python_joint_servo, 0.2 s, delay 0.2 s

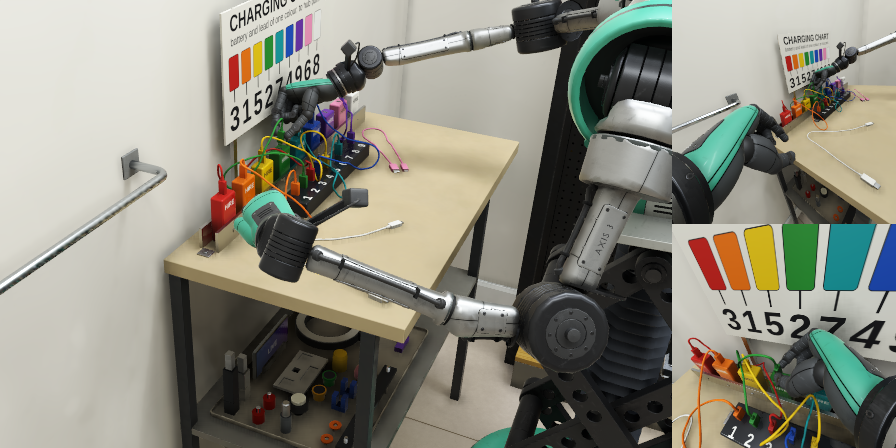R joints 68 36 -80 62 112 -20 9, 673 -108 122, 8 69 -72, 99 1 13, 2, tips 15 35 124, 16 58 125, 7 45 62, -10 43 56, -21 42 50. L joints 7 29 22 96 90 -82 -36, 455 304 163, 7 -62 -78, -79 45 -42, 8, tips 15 -31 125, 15 -64 125, 6 -44 74, -10 -40 66, -21 -39 60. Torso joints 308. Base. Camera 23 1179 744, 33 -80 -50, -92 -40 4
right.servo_j([1.192, 0.626, -1.399, 1.078, 1.953, -0.355, 0.164])
right.gripper.move(0.002)
right.move_thumb(0.015, 0.035, 0.124)
right.move_index(0.016, 0.058, 0.125)
right.move_middle(0.007, 0.045, 0.062)
right.move_ring(-0.010, 0.043, 0.056)
right.move_little(-0.021, 0.042, 0.050)
left.servo_j([0.117, 0.509, 0.392, 1.676, 1.578, -1.428, -0.628])
left.gripper.move(0.008)
left.move_thumb(0.015, -0.031, 0.125)
left.move_index(0.015, -0.064, 0.125)
left.move_middle(0.006, -0.044, 0.074)
left.move_ring(-0.010, -0.040, 0.066)
left.move_little(-0.021, -0.039, 0.060)
torso.move(0.308)
base.move(0.000, 0.000, 0.000)

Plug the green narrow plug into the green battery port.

right.servo_j([1.178, 0.620, -1.385, 1.068, 1.967, -0.359, 0.142])
right.gripper.move(0.000)
right.move_thumb(0.017, 0.052, 0.119)
right.move_index(0.019, 0.042, 0.119)
right.move_little(-0.022, 0.042, 0.051)
left.servo_j([0.120, 0.509, 0.390, 1.674, 1.577, -1.428, -0.627])
left.move_index(0.015, -0.063, 0.126)
